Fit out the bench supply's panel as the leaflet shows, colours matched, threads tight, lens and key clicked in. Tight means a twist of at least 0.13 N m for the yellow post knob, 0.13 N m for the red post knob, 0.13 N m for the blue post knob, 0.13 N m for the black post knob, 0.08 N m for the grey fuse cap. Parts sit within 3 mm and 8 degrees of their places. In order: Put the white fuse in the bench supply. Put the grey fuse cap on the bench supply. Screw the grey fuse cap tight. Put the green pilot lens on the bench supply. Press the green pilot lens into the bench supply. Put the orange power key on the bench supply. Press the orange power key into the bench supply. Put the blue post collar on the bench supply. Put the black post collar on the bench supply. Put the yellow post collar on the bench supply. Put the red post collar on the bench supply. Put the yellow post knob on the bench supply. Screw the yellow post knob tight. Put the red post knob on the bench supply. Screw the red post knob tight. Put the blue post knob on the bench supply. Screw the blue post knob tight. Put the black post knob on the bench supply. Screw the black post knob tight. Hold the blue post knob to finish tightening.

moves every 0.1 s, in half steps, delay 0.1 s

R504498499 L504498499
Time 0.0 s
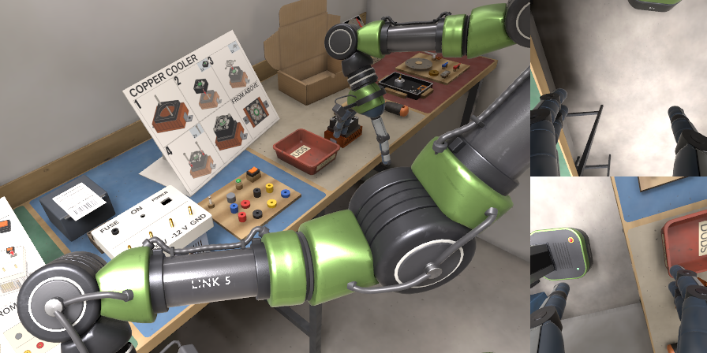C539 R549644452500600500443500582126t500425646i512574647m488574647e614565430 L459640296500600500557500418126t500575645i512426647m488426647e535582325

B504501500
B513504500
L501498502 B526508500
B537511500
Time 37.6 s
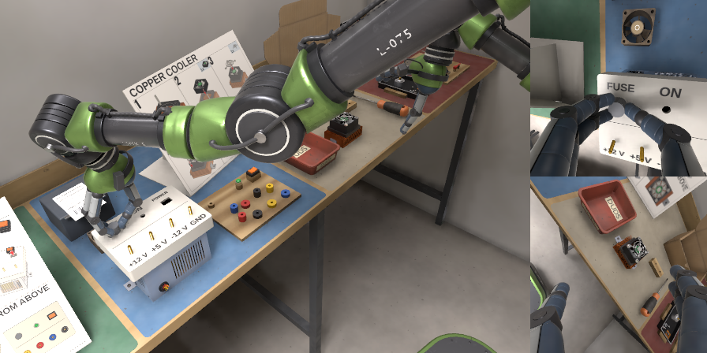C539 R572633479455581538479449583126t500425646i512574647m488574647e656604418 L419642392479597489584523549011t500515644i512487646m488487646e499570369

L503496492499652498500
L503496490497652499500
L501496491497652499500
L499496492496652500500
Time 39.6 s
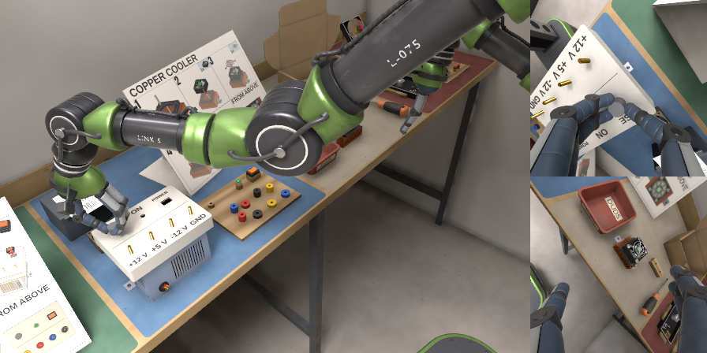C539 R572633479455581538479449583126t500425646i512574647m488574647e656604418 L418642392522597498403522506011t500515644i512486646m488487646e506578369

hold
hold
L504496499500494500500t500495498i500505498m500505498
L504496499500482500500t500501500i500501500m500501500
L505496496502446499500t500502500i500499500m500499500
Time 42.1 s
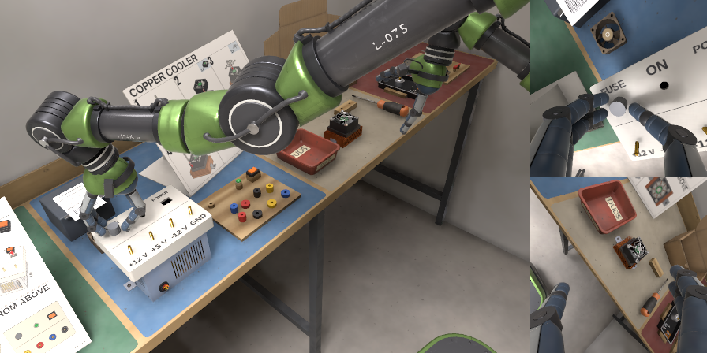C539 R572633479455581538479449583126t500425646i512574647m488574647e656604418 L419642392479597491590523537026t500522646i512479646m488479647e498569370

L500500504500354500500
L499500503501354502500
L496500501501354502500
L496500501501354502500
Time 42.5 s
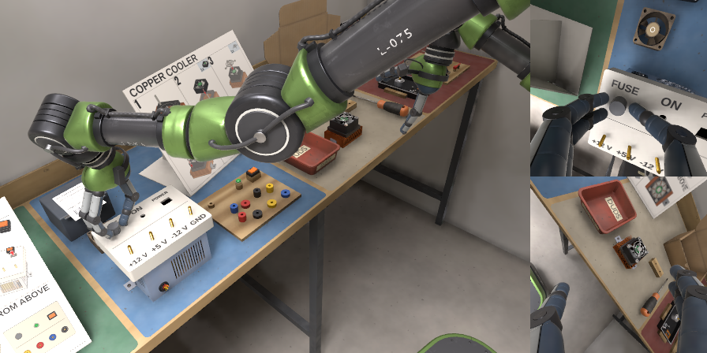C539 R572633479455581538479449583126t500425646i512574647m488574647e656604418 L419642393490597479546523586026t500522646i512479646m488479647e500572369

L496500500501354502500
L495500498499356503500
L494500496500356504500
L495500493500356504500t500502500
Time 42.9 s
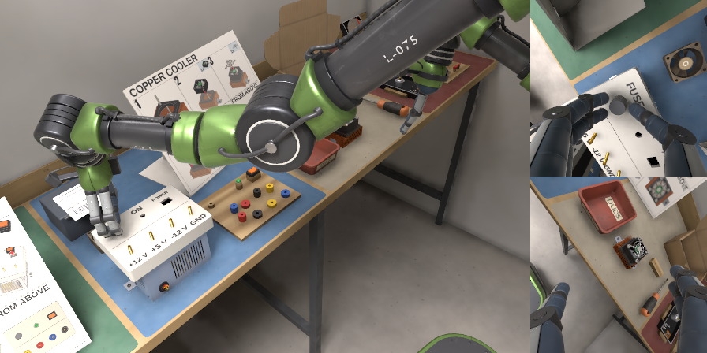C539 R572633479455581538479449583126t500425646i512574647m488574647e656604418 L419642393508597478472523593026t500522646i512479646m488479647e503575368

L495500493500362504500
L496500495499398503500
L497500497499440503500t500501500
hold
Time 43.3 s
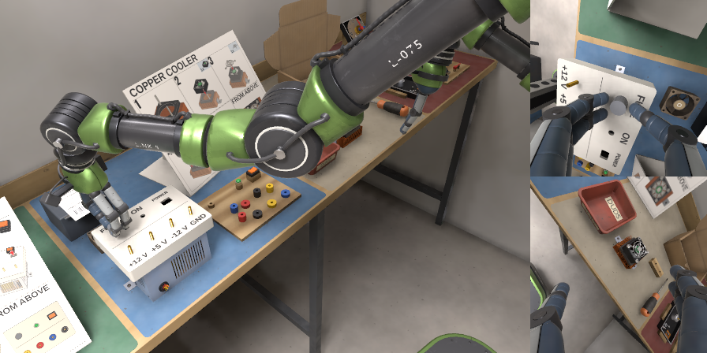C539 R572633479455581538479449583126t500425646i512574647m488574647e656604418 L418642393521597490415523547026t500522645i512479646m488479647e505577368

hold
hold
hold
L503500497498502501500t500497500i500504500m500504500
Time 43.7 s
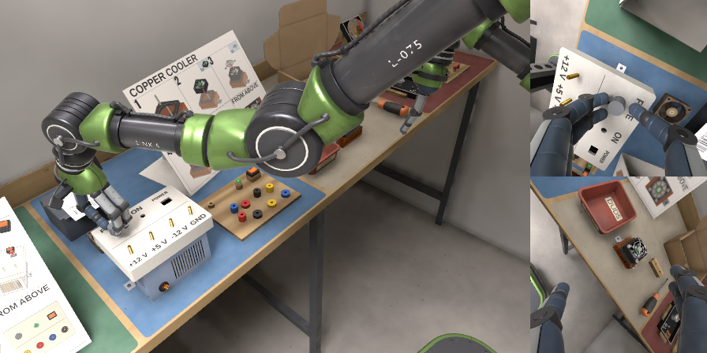C539 R572633479455581538479449583126t500425646i512574647m488574647e656604418 L418642393521597491412522541026t500522645i512479646m488479647e506578368

L503500497498504501500t500496500m500505500
L504500499498508501500t500496500i500505500m500505500
L504500500500512500500t500496500i500505500m500505500
L504498500500524500500t500496500i500505500m500505500
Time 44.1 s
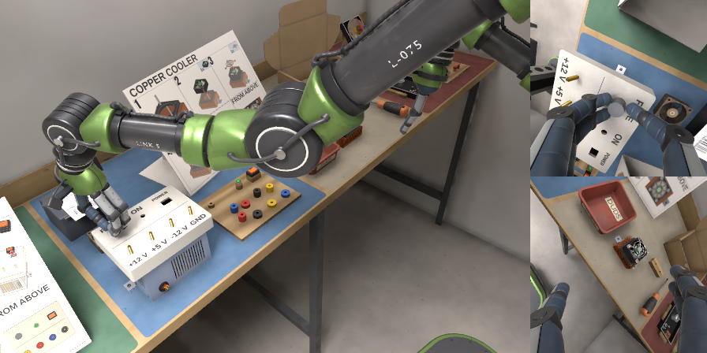C539 R572633479455581538479449583126t500425646i512574647m488574647e656604418 L418642392520597490413522544017t500518645i512484646m488483647e506578368

L504498500500540500500t500496500i500505500m500500499
L505498502500574500500t500501500i500501499m500501499
L508498503500608500500t500496498i500504498m500505498
L510498503500634500500t500491496i500507497m500509497
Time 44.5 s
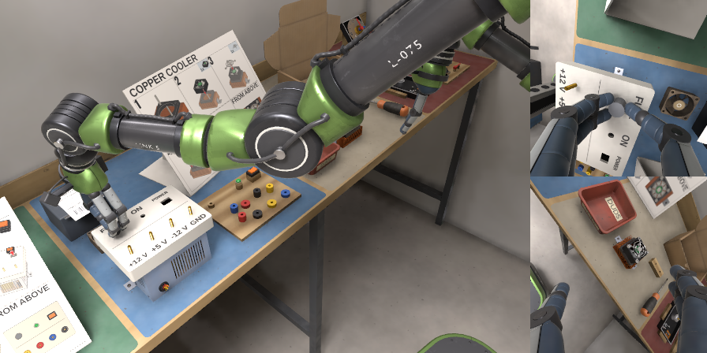C539 R572633479455581538479449583126t500425646i512574647m488574647e656604418 L418642392516597483432523569014t500517645i512486646m488485646e505577368

L510498503500646500500t500489496
L509498501502650499500t500488495i500508497
L511498500502652499500m500508497
L510498498502652499500
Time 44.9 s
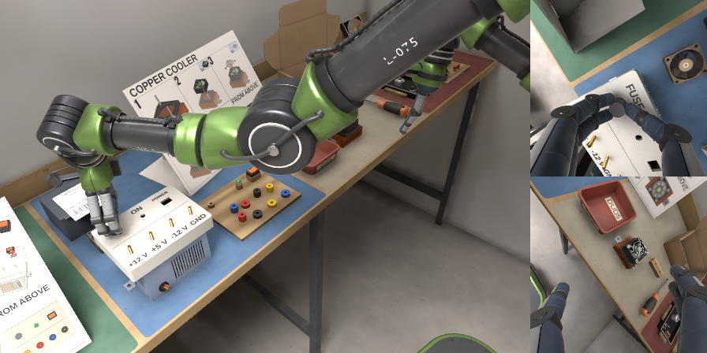C539 R572633479455581538479449583126t500425646i512574647m488574647e656604418 L419642393499597477502523597012t500515644i512487646m488487646e503575368

L509496496501652497500
L509496496499652498500t500489496
L509496494499652498500
L508496493499652498500
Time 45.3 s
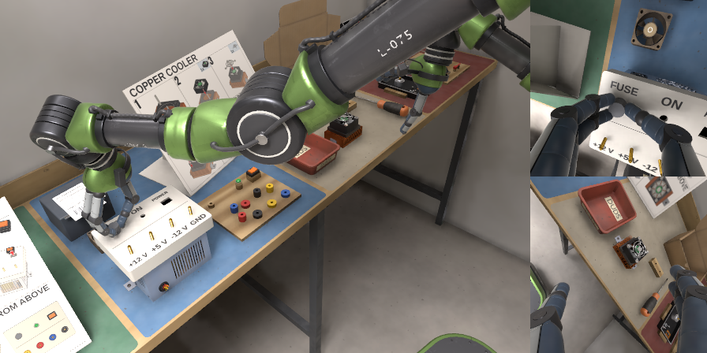C539 R572633479455581538479449583126t500425646i512574647m488574647e656604418 L419642393482597484572524565011t500515644i512487646m488487646e500571369

L507496491499652498500
L505496491499652498500
L503496492499650498500
L501496491499650498500
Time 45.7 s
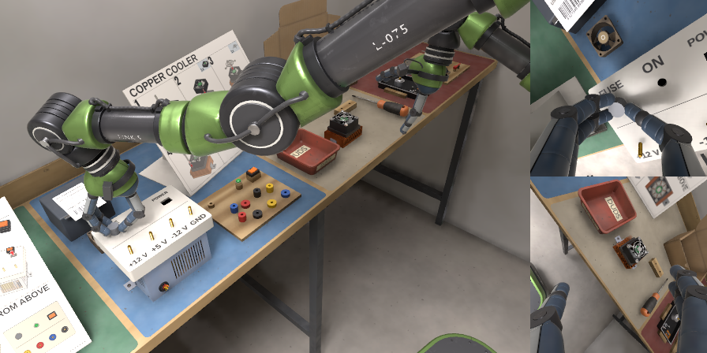C539 R572633479455581538479449583126t500425646i512574647m488574647e656604418 L419642392477597502597523492012t500515644i512487646m488487646e498569370

L501496491497652499500
L499496492497652499500
L498496494498652501500
L498496494498652501500
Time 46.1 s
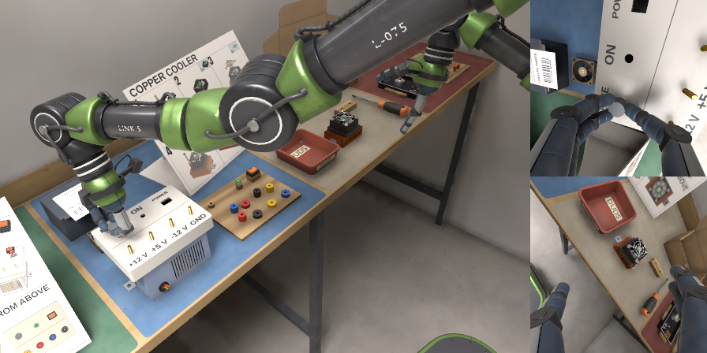C539 R572633479455581538479449583126t500425646i512574647m488574647e656604418 L419642391484597517568523430012t500515644i512487646m488487646e498569371

L496496495498652501500
L497496497498652501500
L496496500498652501500
L496496501498652501500
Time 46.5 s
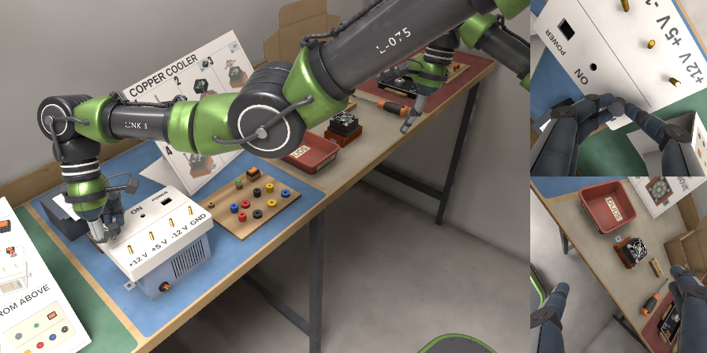C539 R572633479455581538479449583126t500425646i512574647m488574647e656604418 L419642391504597523486523404012t500515644i512487646m488487646e501572371

L496496501499652503500
L497496503499652503500
L499496503501652502500
L500496504501650502500
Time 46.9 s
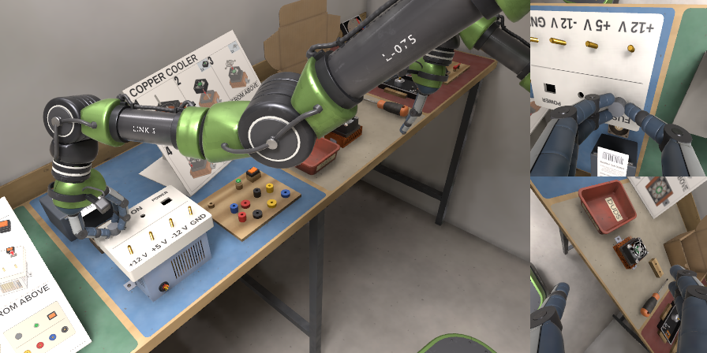C539 R572633479455581538479449583126t500425646i512574647m488574647e656604418 L418642392520597513420523445012t500515644i512487646m488487646e504576370

L501496504501644502500
L501496504501606502500
hold
L502496499501526502500
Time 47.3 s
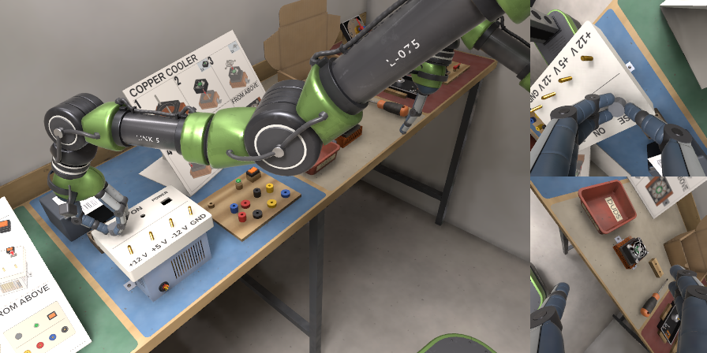C539 R572633479455581538479449583126t500425646i512574647m488574647e656604418 L418642392523597499403523504011t500515644i512487646m488487646e506577369

L502496499501508502500
hold
hold
Li500509496
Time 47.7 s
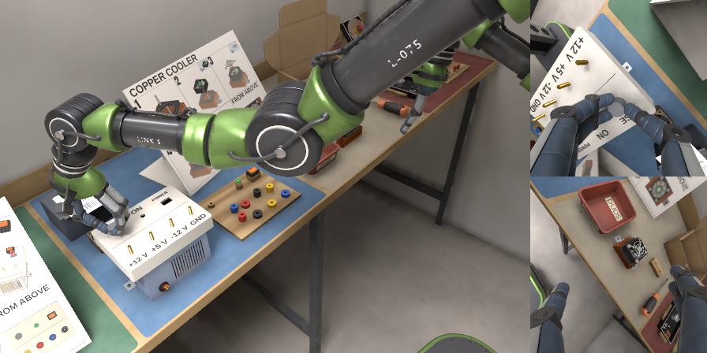C539 R572633479455581538479449583126t500425646i512574647m488574647e656604418 L418642392522597498403522507011t500515644i512486646m488486646e506578369

hold
L504496499500496500500t500495498i500505498m500504498
L504496499500490500500t500501500i500500501m500501500
L504496499500466500500t500502500i500498500m500499500
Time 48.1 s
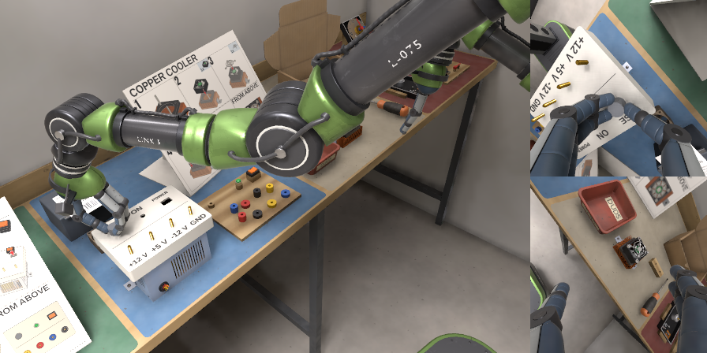C539 R572633479455581538479449583126t500425646i512574647m488574647e656604418 L418642392522597498403522506012t500515644i512486646m488485646e506578369

L505496496500426500500t500503500i500497500m500498500
L504496494500390500500t500503500i500496500m500496500
L506498493500368500500t500503500
L506498493498360501500i500498500
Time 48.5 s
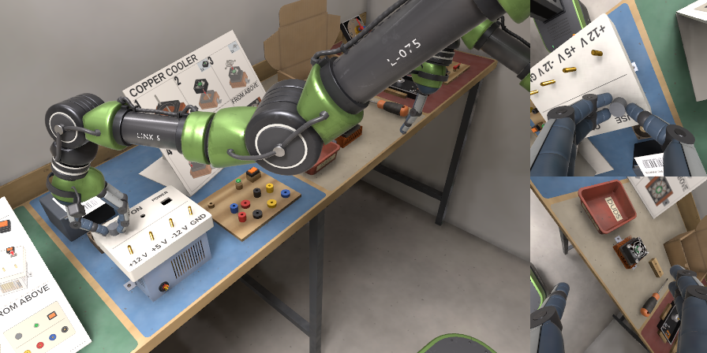C539 R572633479455581538479449583126t500425646i512574647m488574647e656604418 L418642392522597507408523469019t500519644i512483646m488483646e506577369

L506498493498356501500t500501500i500497500m500498500
L507498495498354501500
L507498495498354501500
L507498497498356501500
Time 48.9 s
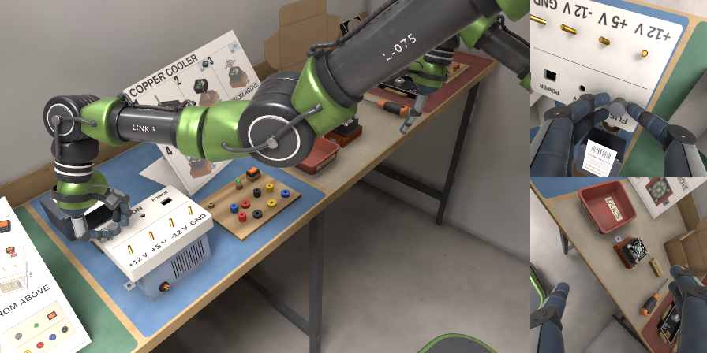C539 R572633479455581538479449583126t500425646i512574647m488574647e656604418 L419642391511597521456523413022t500519644i512480647m488480647e504575371

L509498496498356501500t500501501
L510498498498356501500
L510498498500354500500
L509498501499354498500
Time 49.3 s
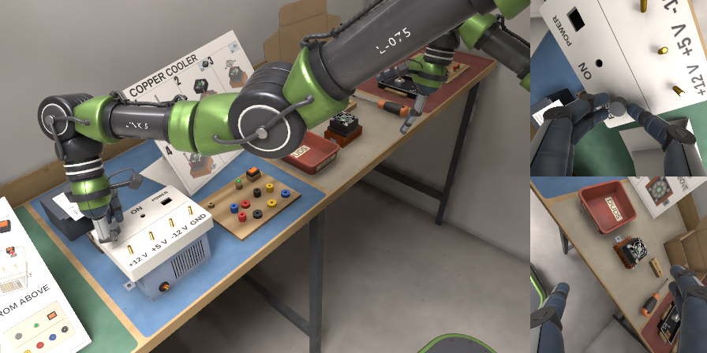C539 R572633479455581538479449583126t500425646i512574647m488574647e656604418 L419642391492597522529523407022t500519645i512480647m488480647e501572372

L510498503499356498500
L508498503499356498500
L508498503500356500500
L506498504502356499500
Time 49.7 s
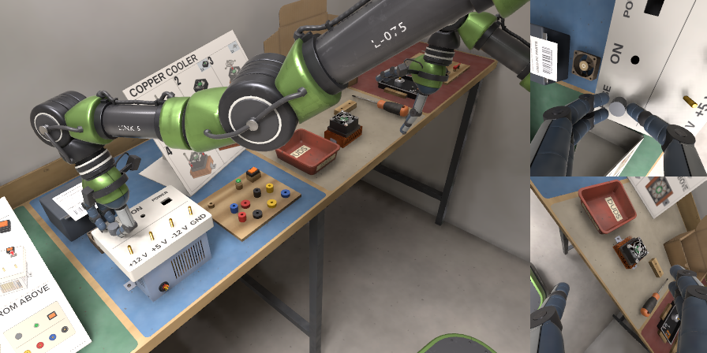C539 R572633479455581538479449583126t500425646i512574647m488574647e656604418 L419642392480597510586523455022t500519645i512480647m488480647e498568372

L505498507502356499500
L503498507502354499500t500502501
L502498506502354499500
L501498504503354501500t500502500
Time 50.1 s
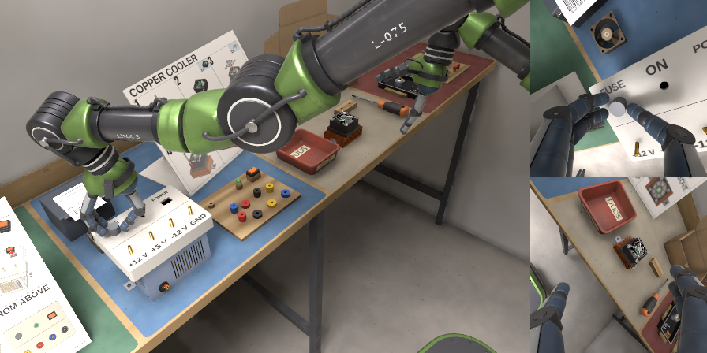C539 R572633479455581538479449583126t500425646i512574647m488574647e656604418 L419642392478597493593523528023t500519645i512480647m488480647e498568370

L500500504501354502500
L499500503501354502500
L497498503501354502500
L496498501503356501500
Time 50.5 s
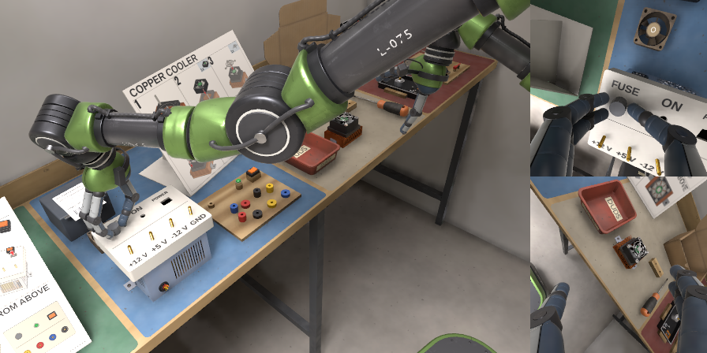C539 R572633479455581538479449583126t500425646i512574647m488574647e656604418 L419642392490597479546524586023t500520644i512480647m488480647e500571369

L496498501503356501500
L496498500501356502500
L497498499501354502500
L497498499501354502500
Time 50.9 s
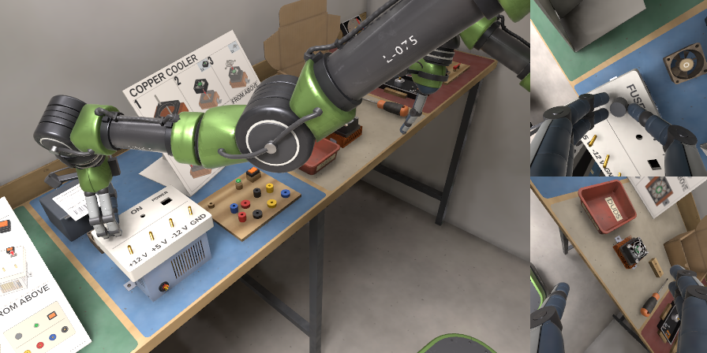C539 R572633479455581538479449583126t500425646i512574647m488574647e656604418 L418642392507597478472524593024t500520644i512480647m488480647e503575368

L499498496500356504500
L499498496501380504500
L499498498501420504500
L500498500501460502500t500500501
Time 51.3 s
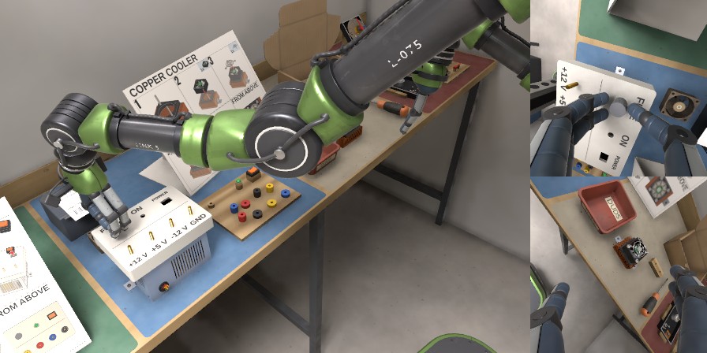C539 R572633479455581538479449583126t500425646i512574647m488574647e656604418 L418642392520597489415523547024t500521645i512480647m488480647e506578368

hold
hold
hold
hold
L504500500500502500500t500496500i500505500m500505500
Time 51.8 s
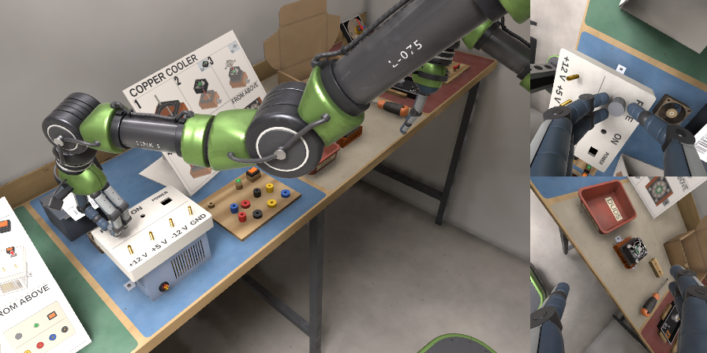C539 R572633479455581538479449583126t500425646i512574647m488574647e656604418 L418642392520597491412522541023t500520645i512480647m488480647e506578368

L504502500500504500500
L504502500500508500500t500496500i500505500m500505500
L504500500500512500500t500496500i500505500m500505500
L504500500500524500500t500499501i500505500m500501500
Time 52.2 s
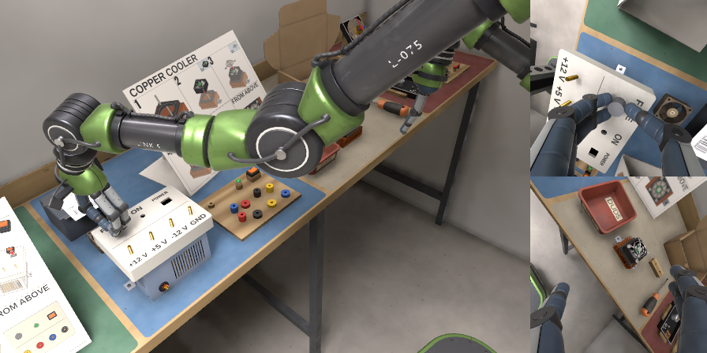C539 R572633479455581538479449583126t500425646i512574647m488574647e656604418 L418642392520598490413522544015t500516645i512484647m488484647e506578368

L504500500500540500500t500499499i500502499m500502499
L507500501499574498500t500494498i500505498m500505498
L508500503499608498500t500490495i500508496m500509496
L510500503499634498500t500488495i500509496m500510496
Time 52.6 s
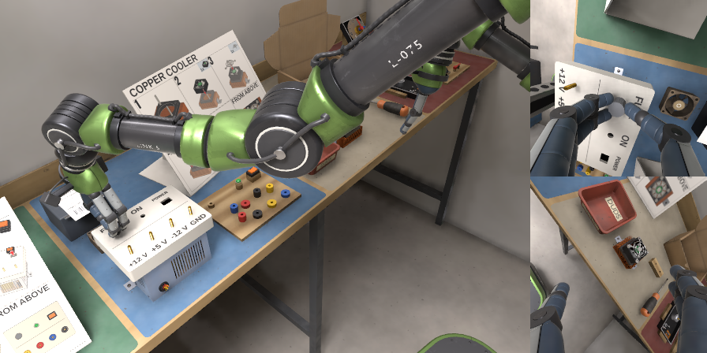C539 R572633479455581538479449583126t500425646i512574647m488574647e656604418 L418642392517597485426523563013t500515645i512486647m488485646e506577368

L510498503500646500500m500509497
L511498500502650499500i500508497
L513498499502652499500
L512498497502652499500
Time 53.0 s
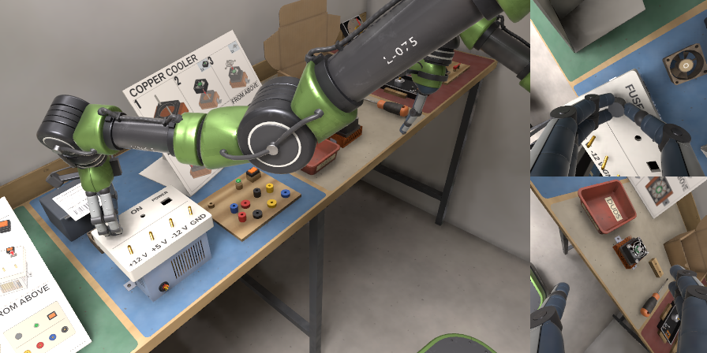C539 R572633479455581538479449583126t500425646i512574647m488574647e656604418 L419642393499597476501524597011t500514644i512487646m488486646e503575368

L511498496501652497500
L509498494501650497500
L508498493501650497500
L508498493499650498500
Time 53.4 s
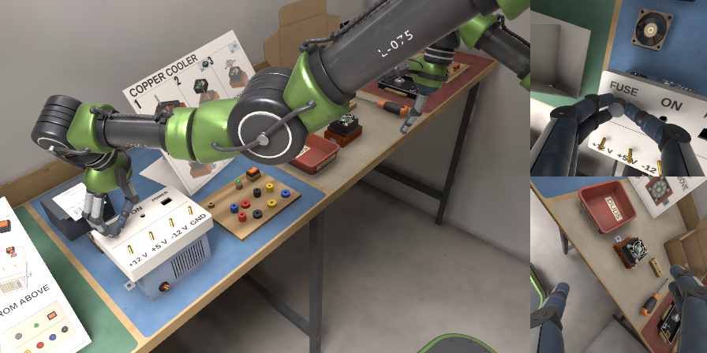C539 R572633479455581538479449583126t500425646i512574647m488574647e656604418 L419642393483597484571523566011t500514644i512487646m488486646e500571369

L507498491499652498500
L505496491497652499500
L503496490497652499500
L501496491497650499500
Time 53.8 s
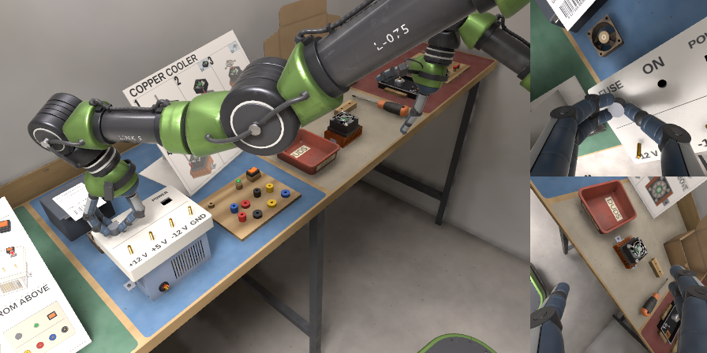C539 R572633479455581538479449583126t500425646i512574647m488574647e656604418 L420642392477597502597524494011t500514644i512487646m488486646e498569370

L501496491497650499500
L499496492497650499500
L497496493497652499500
L495496493498652501500
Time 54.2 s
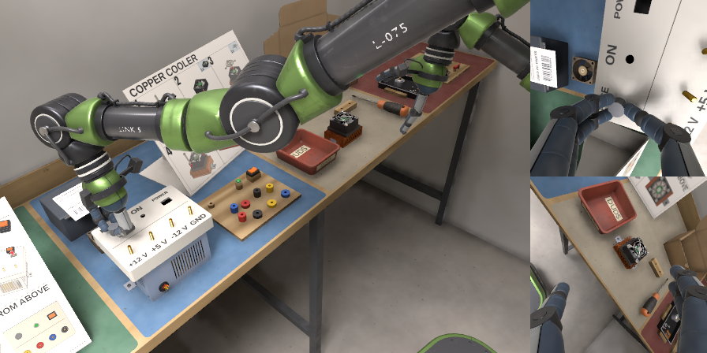C539 R572633479455581538479449583126t500425646i512574647m488574647e656604418 L419642391484597517570523432011t500514644i512486646m488486646e498569371

L496496495498652501500
L495496498499652503500
L496496500497650503500
L496496500499650503500
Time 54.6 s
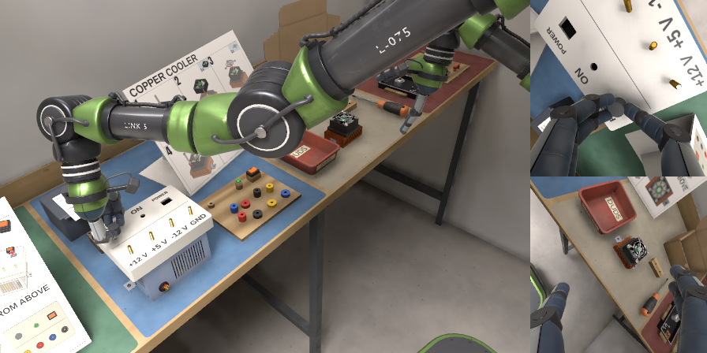C539 R572633479455581538479449583126t500425646i512574647m488574647e656604418 L419642391501597523498523403011t500514644i512486646m488486646e501571371

L496496501499650503500
L497496503499652503500
L498496505499646503500
L500496504501622502500
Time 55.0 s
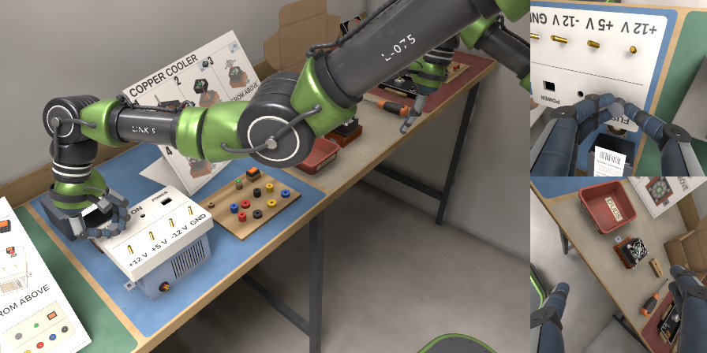C539 R572633479455581538479449583126t500425646i512574647m488574647e656604418 L418642391518597515428523434011t500514644i512486646m488486646e504575371

L501496504501594502500
L501496504501572502500
L503496503501560502500
L503496503503556501500
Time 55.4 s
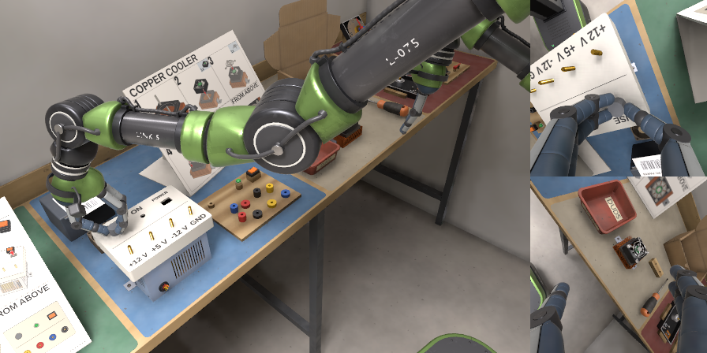C539 R572633479455581538479449583126t500425646i512574647m488574647e656604418 L418642392522597504405523479011t500514644i512486646m488486646e505577370

L503496501503552501500
L503496501502538499500
L503496501500522500500
L504496500500510500500
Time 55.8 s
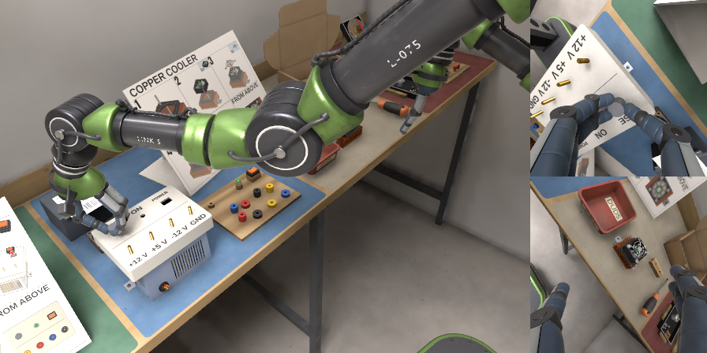C539 R572633479455581538479449583126t500425646i512574647m488574647e656604418 L418642392523597498403523505011t500514644i512486646m488486646e506578369

hold
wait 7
L504498499500500500500t500495498i500504498m500505498
L504498499501496502500t500499500i500501500m500501500
L504498499501486502500t500502500i500498500m500498500
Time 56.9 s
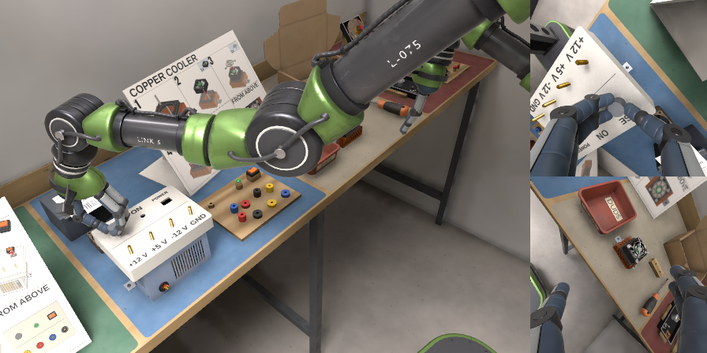C539 R572633479455581538479449583126t500425646i512574647m488574647e656604418 L418642392523597498403523507011t500514644i512486646m488486646e506578369

L504498499500470500500t500503500i500497500m500497500
L505498496500438500500t500503500m500497500
L504498494502404499500i500498500
L504498494500378500500m500499500
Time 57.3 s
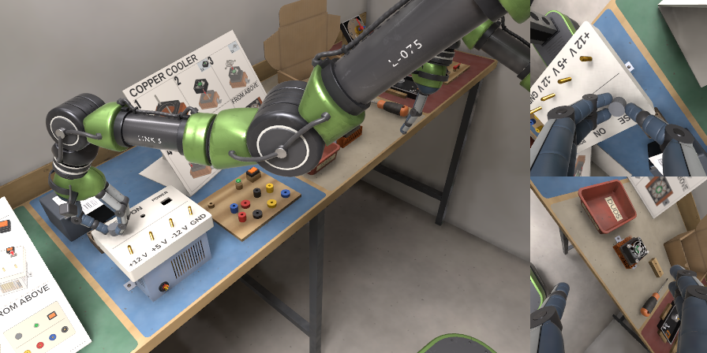C539 R572633479455581538479449583126t500425646i512574647m488574647e656604418 L418642392522597503403522487017t500517644i512483646m488483647e506578369

L505498491500364500500
L506500493498360501500t500501500
L506500493498358501500
L507500495498358501500t500502500
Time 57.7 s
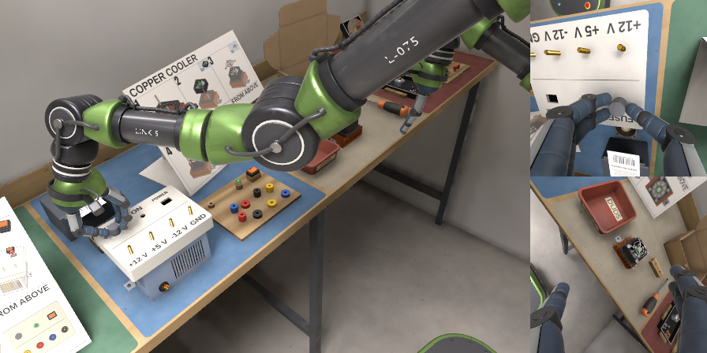C539 R572633479455581538479449583126t500425646i512574647m488574647e656604418 L418642391515597517435523427018t500517644i512482646m488482647e504575371

L509498496500358500500
L510498498500358500500t500502501
L510498498500358500500t500502501
L509498501499358498500
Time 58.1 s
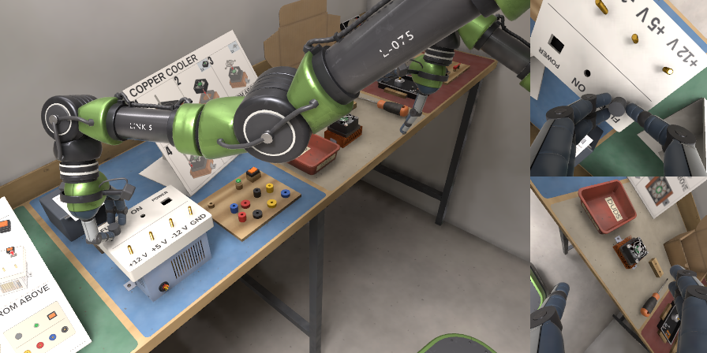C539 R572633479455581538479449583126t500425646i512574647m488574647e656604418 L419642391501597523494523403018t500518644i512482646m488482647e502573371

L509498501499358498500
L510500503501358497500t500502501
L510500503502360499500
L509500505502360499500
